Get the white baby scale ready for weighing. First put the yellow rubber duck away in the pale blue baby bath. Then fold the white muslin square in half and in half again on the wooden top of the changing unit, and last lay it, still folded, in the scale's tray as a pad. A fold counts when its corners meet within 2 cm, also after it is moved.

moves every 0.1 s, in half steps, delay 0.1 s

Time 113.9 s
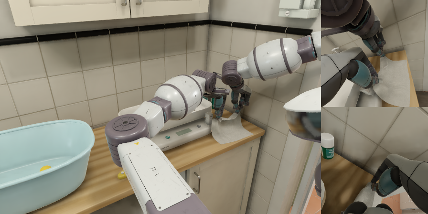C526 R595629505498600503585500552000t520550651i526566653m509556578e658530426 L568629493512599505447510416000t521454654i525437655m509444579e477586380

R500500500
hold
R502508494500504500500 L501510496500502500500
R503524484500508500500 L501526490499508502500e498508499
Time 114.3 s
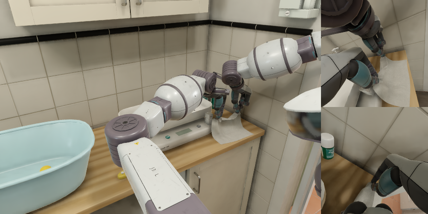C526 R596629505498600503586500551000t520550651i526566653m509556578e658530426 L568630493512599505446510416000t521454654i525437655m509444579e477587380

R508540473500512500500 L503540480499512502500
R513548464500512500500 L506546470497512501500
R517546457500508500500 L510546461497508501500
R519538454500504500500 L513538458
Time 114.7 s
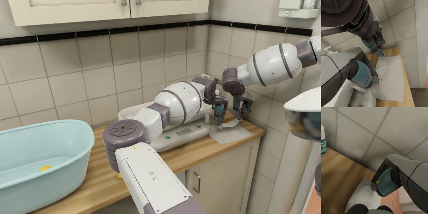C526 R598638498498600503589500545000t520550651i526566653m509556578e659533427 L569639487511599503440509420000t521454654i525437655m509444579e474591378

R519532454 L515534459500502500500
R517530459 L513532464e482510490
R514530467 L511530470
R513528471 L509526474498500499500
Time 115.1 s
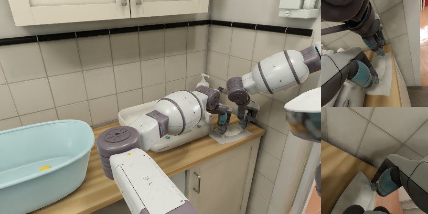C526 R601644489498600503590500544000t520550651i526566653m509556578e664534426 L572645480510599503439509421000t521454654i525437655m509444579e470594376

R510522478 L507522479
R507510487
L501502496
R500500500
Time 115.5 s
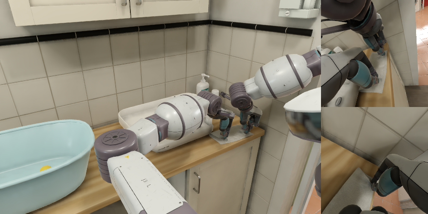C526 R603647486498600503590500544000t520550651i526566653m509556578e665535426 L573648477511599503440509421000t521454654i525437655m509444579e469595375

hold
hold
R494502492498500499500 L492502497499502504500
R488504485 L485504495496506505500
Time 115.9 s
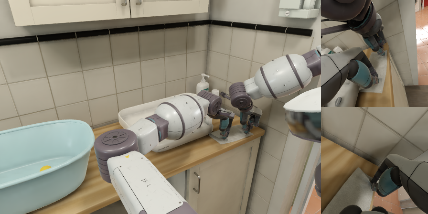C526 R602647486498600503590500544000t520550651i526566653m509556578e665535426 L572648476510599502439508421000t521454654i525437655m509444579e469595375

R483506481498500499500 L481506493495506507500
R485508482 L481508493495504507500
R491510488498500499500 L489512496496502505500
R495512496 L494514498
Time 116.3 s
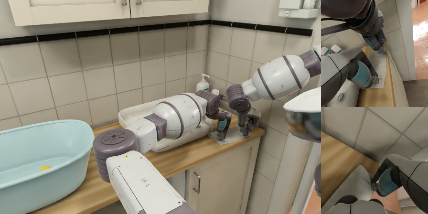C526 R600649482499600502590500544000t520550651i526566653m509556578e663535427 L569650475506600499436503423000t521454654i525437654m509444579e469595375

R499508502t503507497i500493497m500499503 L499512497t502482494i503515494m500501503
R503504503t502491501i498510501m500498509 L495504496t501495498i500500499m500500507
R508502503t502479502i497521502m500499509 L494504494t500504500i498488501m500502510
R508502503t502477502i497523502 L494504494t500506500i498488500m500501510e491494495
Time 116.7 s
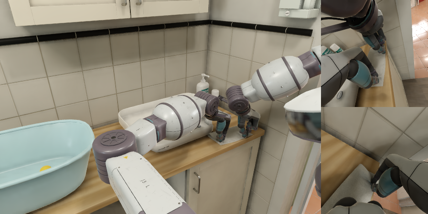C526 R600650482499600501590500544001t521542652i524574653m509554586e663535427 L568651474506600498436502423000t521453653i525434655m509445586e468595374

R507502505t501479501i497520501m500500503 L494502494t500508500i498488500
R509504505t500486501i497515501m500500503 L494502494t500508501i499496500
R509504505t500491501i498511501 L494504494m500500501
R507502505m500500503 Lt500502501
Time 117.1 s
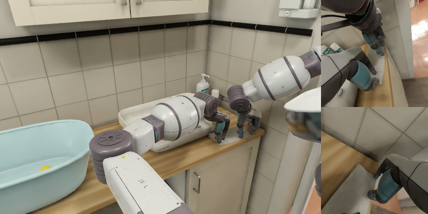C526 R601650483499600501590500544030t522522653i522591655m509554590e664535427 L567651473506600499436502423003t521458653i524424655m509446592e466595373

R507504505t500502500i499504500 Lt501496500i501504499m500500499
R509504505t500512499i501494499m499500500 Lt500492498i501508497m500501496
R509504503t501522496i502484497m500500496 Lt500492498i501508498
R508504503t501527494i503477495 Lt500497499i501503499m500500496
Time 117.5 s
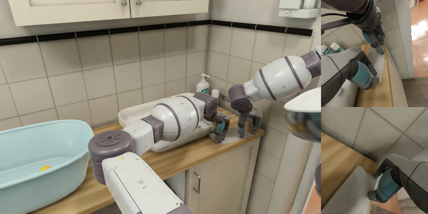C526 R603650484499600501590501544017t522532652i523585653m508554590e665536426 L567651472506600498436502423000t522451651i525431653m509447589e466595373

R506502502t501519496i502484497m500500496 L500500500i500499500m500500496
R505500504t500506500i500496500m500500496 Lt499509502i499494502m500500503
R506498502t499497502i499503502m500500496 Lt499511502m500499506
R506500502t499495502i499505502m500500496 Lt499511503
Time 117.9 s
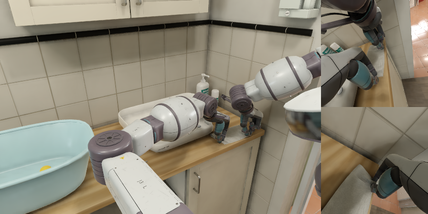C526 R604650484499600501590500544000t522547650i525572652m509554585e666536426 L567651472506600498436502423000t521456652i524427654m509446590e466595373

Rt499496502i499504502m500500496 Lt499508502i499497501
Rt500497502m500501497 Li500498500
Rt500497501i499503501m500501499 Li500499500
Rt500498501i500502501m500500502 Lt500504501
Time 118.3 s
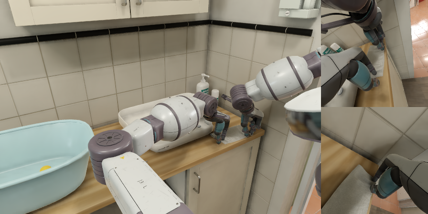C526 R604650484499600501590500544002t522543652i524576654m509555581e666536426 L567651472506600498436502423005t521460654i524424655m509445593e466594373

Rm500500504 Li500501500
Rt500498501m500500505 Lt500503501
Ri499502501m500500505
R499500502 Lt500502500
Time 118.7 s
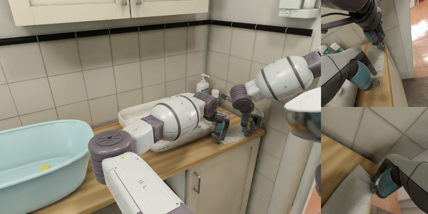C526 R604650484499600501590500544003t521542653i524577654m509555586e666536426 L567651472506600498436502423005t521461654i524425655m509445593e466594373

R501496503i500501500m500500503
R503492503 Lt500501500
R506488502m500500502
R507484505t500495500i499502500m500500503
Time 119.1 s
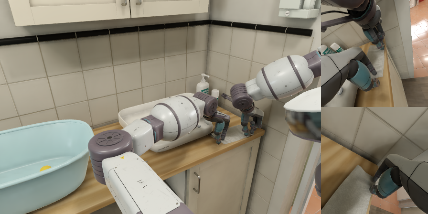C526 R605648485499600501590500544005t521541653i524578654m509555589e667535425 L567651472506600498436502423005t521461654i524425655m509445593e466594373

R509482505t500491500i499505500 Lt501500500
R507480505t500489500i499508500m500500502 Lt501500500
R507480505t500491500i499508500m500500502 Lt500499500
R505482504i499506500
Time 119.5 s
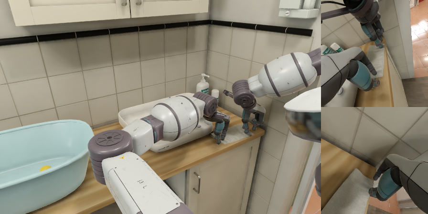C526 R606644486499600501590500544019t521530653i523586654m509554592e669534424 L566651472506600498436502423004t521460653i524425655m509445593e466594373

R503486503
R501492503 Lt500499500
hold
hold
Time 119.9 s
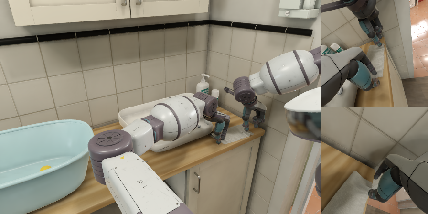C526 R607642486499600501590500544023t521528653i522589654m509554593e670533423 L566651472506600498436502423004t521460654i524425655m509445593e466594373

Lt500498500
hold
R498504499
R489510494499498504500 Lt500498499
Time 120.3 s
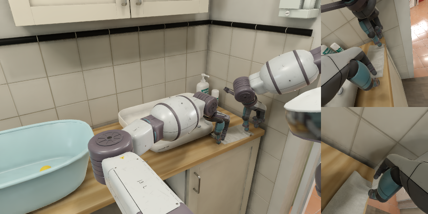C526 R607642486499600501590500544023t521528653i522589654m509554593e669533423 L566651472505600498436502423004t521460654i524425655m509445593e466594373

R484516490499496508500 L501506503499500502500
R482520490499494510500 L501506503497500503500t500498499
R484520492497494508500 L501506503497500503500
R489520496498498506500 L501506503497500503500t500499500
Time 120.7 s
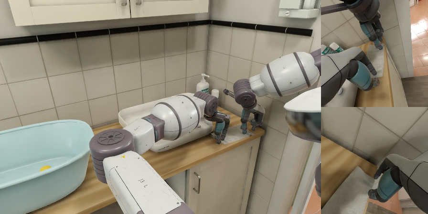C526 R603646484494600500588506547023t521528653i522589654m509554593e671535423 L567651473504600497436500423002t522458653i524426655m509445593e467594374

R494518500 Lt500501500i500499500
R500520500 L500506500
R502516501
R504510506 Li500498501
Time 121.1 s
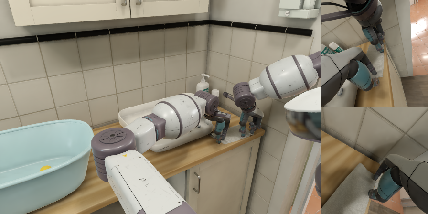C526 R603649484492600500588507547023t521528653i522588654m509554593e670537424 L567651473503600496436499423002t521459653i524426654m509445593e468594374

R509506510 Li499498501
R512506513
R512506513
R513506511i499503501
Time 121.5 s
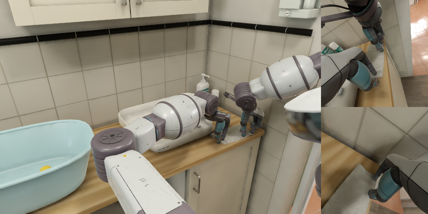C526 R605649486492600500588507547022t521528653i522586654m509554593e671537424 L567651473503600496436499423003t521459653i524426655m509445593e468594374

R513504511 Li500497501
R513506511i499504501
R511506510i499505501
R508506507 Li499497500
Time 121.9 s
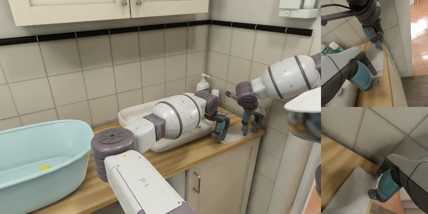C526 R607649487492600500588507547022t521528653i522587655m509554593e673538424 L567651472503600496436499423003t521459653i524425655m509445593e468594374

hold
Ri499505501
hold
R502500501i499506500 L499502502
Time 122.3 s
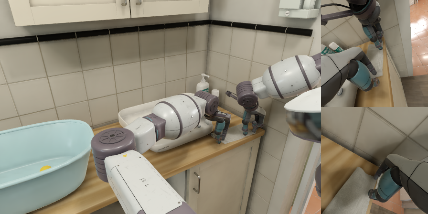C526 R607649488492600500588507547023t521528653i522588655m509554593e673538424 L567651472503600496436499423003t521459653i524425655m509445593e468594374

R501482498 L499494502
R499460496i500503500 L501482503t500504501i499494501
R499440491500498500500i500497500e522484480 L505470504t500508500i499492500
R501430479 L511464506500502500500t500510500i499492499
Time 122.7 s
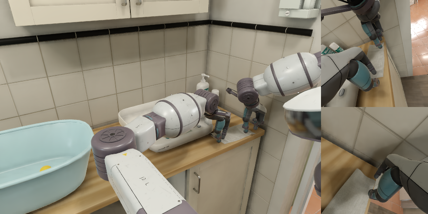C526 R607642487492600500588507547025t521528653i522592655m509554593e675536421 L567648473503600496436499423010t521462653i523419655m509445593e468592375

R506426466501496498500 L518466510500506500500t500511500i499492499
R512424453499496496500 L524474517500510500500t500511500i499491500
R520422439499494496500i500499500 L528484523500514500500t500511500i499490500e534496518
R521420429499492496500 L532492524503518499500t500509500i499492500e541502523
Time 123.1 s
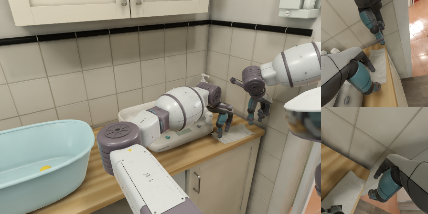C526 R609626478494600501586505550024t521528653i522590655m509554593e684531413 L571642476503600495431499427029t521476653i522408655m509445593e473590378

R525420424498492493500 L534498523503522499500
R524420426498492493500 L536502524503522499500
R521422429498492493500 L534506525503522499500
R519430435498494495500 L533506527503522499500e550512520
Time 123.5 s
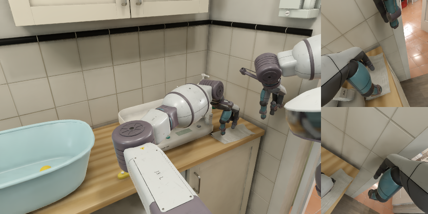C526 R614609462498600501583501556024t521527653i522589655m509554593e695528402 L578642481503600496421500439036t521481653i521403655m509445593e483593382

R516446448498496495500e522474457 L534506525503524499500e552496521
R512464466497496497500e506464464 L534504525503522499500e550490520
R506482483499498497500 L529504521503520499500e549496517
L521502518503514499500
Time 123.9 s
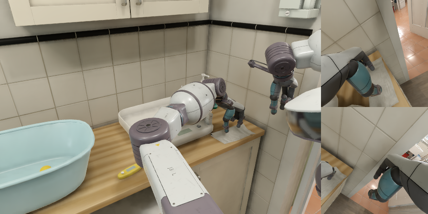C526 R617601454500600501582500558024t521527653i522589655m509554593e698523395 L585643486504600497412502453036t521481653i521403655m509445593e494593387

L511504510503508499500
hold
L498500499
hold
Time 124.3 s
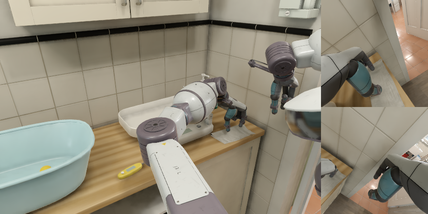C526 R617601454500600500582500558024t521527653i522589655m509554593e698523395 L587643487504600498410503456036t521481653i521403655m509445593e496594387

hold
hold
hold
hold
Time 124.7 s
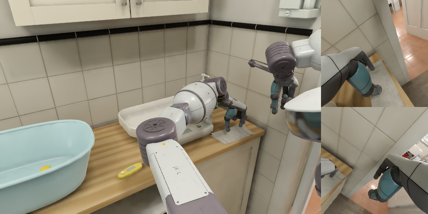C526 R617601454500600500582500558024t521527653i522589655m509554593e698523395 L587643488504600498410503456036t521481653i521403655m509445593e496594387

hold
L507514505499500504500
L514526507496502505500
L515532505496502505500
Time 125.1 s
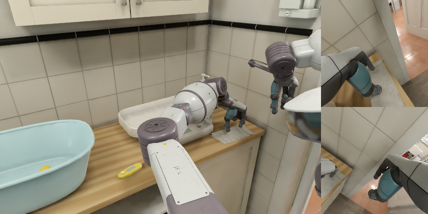C526 R617601454500600500582500558024t521527653i522589655m509554593e698523395 L588646488502600497410501456036t521481653i521403655m509445593e500594388

L507528505
L500526500
L498522499
L500514500
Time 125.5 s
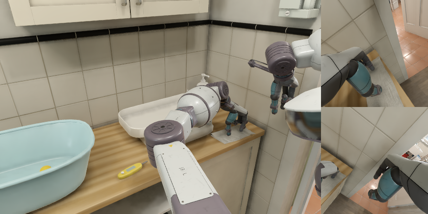C526 R617601454500600500582500558024t521527653i522589655m509554593e698523395 L589651488501600496410500457037t521481653i521403654m509445593e502597388

Lt500496500i500502500
Lt500493500i500505500
hold
Li501505500
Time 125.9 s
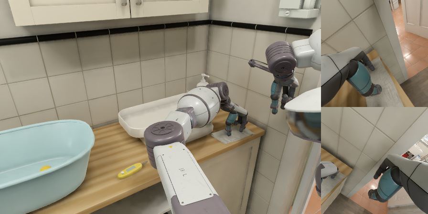C526 R617601454500600500582500558024t521527653i522589655m509554593e698523395 L589651488501600497410500457031t521477653i521406655m509445593e502597389

Lt501496500i501505500
hold
Lt500496500i500505500
Lt500496500
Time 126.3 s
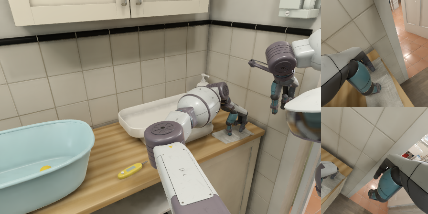C526 R617601454500600500582500558024t521527653i522589655m509554593e698523395 L589651488501600497410500457027t521475653i522409655m509445593e502597389

Lt500496500i500505500
Lt501495500i501505500
Li501505500
Lt500495500i500505500
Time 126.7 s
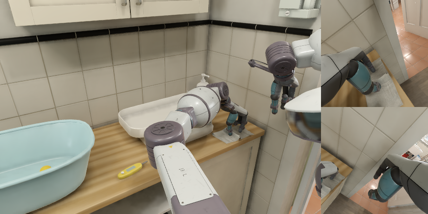C526 R617601454500600500582500558024t521527653i522589655m509554593e698523395 L589651488501600497410500457022t521471653i522413655m509445593e502597389

Lt500495500i500505500
Lt500495500i501505500
Lt500495500i501506500
Lt500495500i501506500
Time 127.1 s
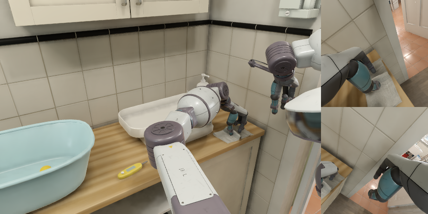C526 R617601454500600500582500558024t521527653i522589655m509554593e698523395 L589651488502600497410500457014t521467654i523418655m509445593e502597389

Lt500495500i500506500
Lt500495500i500506500
Lt500494500i501506500
Lt500494500i501507500
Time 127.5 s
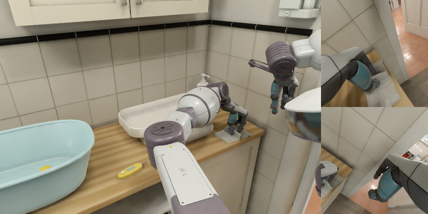C526 R617601454500600500582500558024t521527653i522589655m509554593e698523395 L589651489502600497410500457006t521461654i523423656m509445593e502597389

Lt500494500i501507500
Lt500494499i501508499
Lt500494499i501509499
Lt500495500i501507499
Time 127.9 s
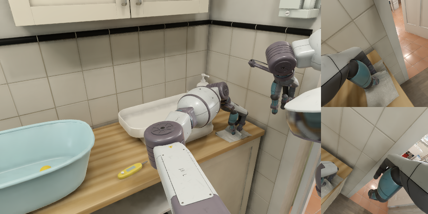C526 R617601454500600500582500558024t521527653i522589655m509554593e698523395 L589651489502600497410500457000t521454653i524431656m509445593e502597388

Li500502499
Lt500495500
Lt500493499
Lt500492499
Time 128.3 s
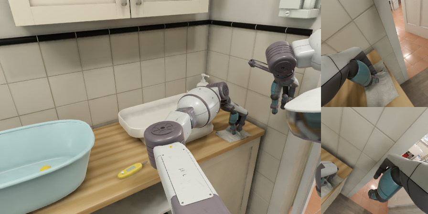C526 R617601454500600500582500558024t521527653i522589655m509554593e698523395 L589651488502600497410500457000t521451654i524430656m509445593e502597389

L497512501t501490497i502511497m500500499
Lt502482493i503520493m500501496
Lt503475489i505527489
Lm500500496
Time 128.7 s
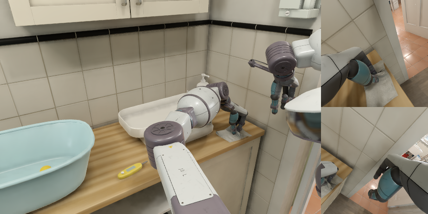C526 R617601454500600500582500558024t521527653i522589655m509554593e698523395 L589651488502600497410500457000t521450654i524431656m509446590e502597389

Lm500500496
Lm500500496
Lm500500496
Lm500500496
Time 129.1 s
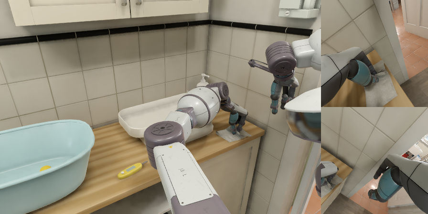C526 R617601454500600500582500558024t521527653i522589655m509554593e698523395 L589651488502600497410500457000t521450654i524431656m509446585e502597389

Lm500500496
Lm500500496
Lm500499497
L497508501
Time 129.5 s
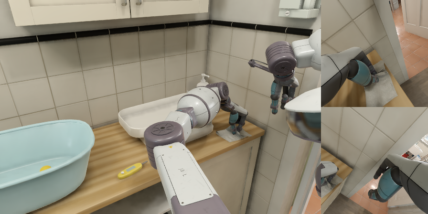C526 R617601454500600500582500558024t521527653i522589655m509554593e698523395 L589651488502600497410500457000t521450654i524431656m509445580e502597389

L497492501m500499499
L497474501e499476502
L501454504
L504444506503498499500
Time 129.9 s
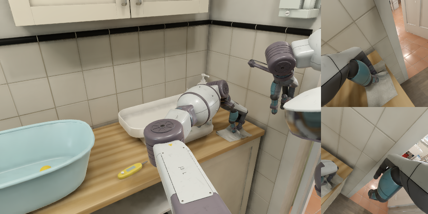C526 R617601454500600500582500558024t521527653i522589655m509554593e698523395 L589646489501600496410500457000t521450654i524431655m509444579e502594389

L510442514504492495500
L515444524505488493500
L521450535506484489500
L526454539507482487500e516476503
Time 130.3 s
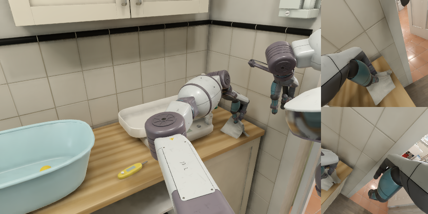C526 R617601454500600500582500558024t521527653i522589655m509554593e698523395 L592635494506600500414505450000t521450654i524431655m509444579e504589390

L525460537508482488500e510472501
L520466528508484490500e506466502
L512484515505490493500e500480500
L502494507e496492499
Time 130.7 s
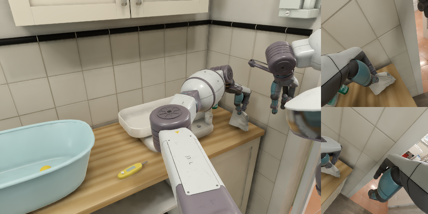C526 R617601454500600500582500558024t521527653i522589655m509554593e698523395 L596628500513599505420513441000t521450654i524431655m509444579e506583390

L499502502
hold
hold
hold
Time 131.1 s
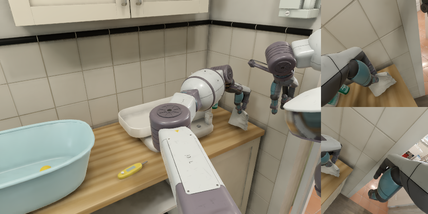C526 R617601454500600500582500558024t521527653i522589655m509554593e698523395 L596628500513599505420514441000t521450654i524431655m509444579e506583390

L501500498
hold
hold
hold
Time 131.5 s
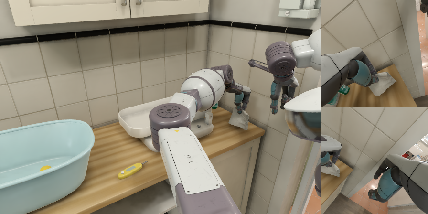C526 R617601454500600500582500558024t521527653i522589655m509554593e698523395 L596628500513599505420514441000t521450654i524431655m509444579e505583390

hold
hold
hold
hold
